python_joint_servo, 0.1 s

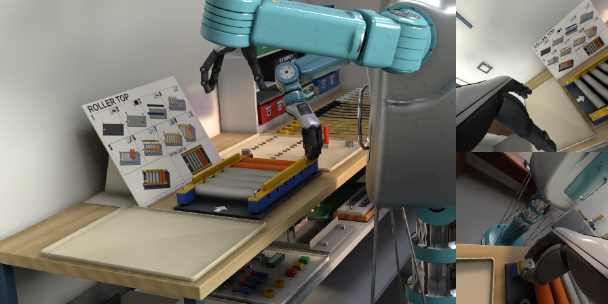R joints 62 64 -78 89 112 -83 -110, 359 -336 69, 0 -1 -100, -62 79 -1, 17, tips 15 30 124, 22 61 125, 4 62 125. L joints 110 33 -85 128 71 -95 93, 412 89 336, 0 0 -100, -100 0 0, 96, tips 15 12 123, 21 -106 124, 4 -106 125. Torso joints 360. Base. Camera -121 1599 623, 34 -90 -26, -94 -33 -8
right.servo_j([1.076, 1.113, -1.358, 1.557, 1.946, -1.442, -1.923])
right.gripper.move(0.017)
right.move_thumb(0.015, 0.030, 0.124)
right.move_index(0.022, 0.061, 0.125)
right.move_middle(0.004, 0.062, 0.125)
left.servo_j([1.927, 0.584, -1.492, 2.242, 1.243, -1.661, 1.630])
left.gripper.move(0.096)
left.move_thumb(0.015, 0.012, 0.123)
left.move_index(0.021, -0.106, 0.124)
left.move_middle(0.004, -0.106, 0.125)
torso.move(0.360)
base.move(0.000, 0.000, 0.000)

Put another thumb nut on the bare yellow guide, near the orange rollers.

right.servo_j([0.968, 1.267, -1.309, 1.686, 2.019, -1.117, -1.601])
right.gripper.move(0.002)
right.move_thumb(0.017, 0.046, 0.120)
right.move_index(0.021, 0.052, 0.122)
right.move_middle(0.005, 0.055, 0.123)
